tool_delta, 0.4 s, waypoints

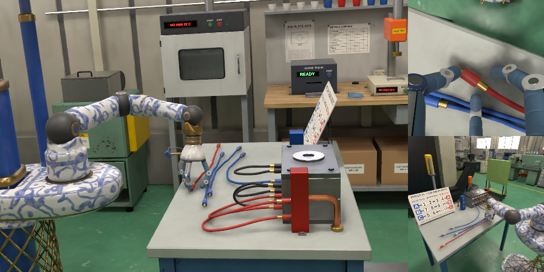R -83 667 1837, -6 98 -17, 33 18 93, 47, tips 0 -32 147, 27 16 147, -27 15 147. Base. Camera 1525, -2 26 97, 100 6 0

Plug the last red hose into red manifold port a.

R500501504500500500501t500501500i501501501m500500500 B500500500
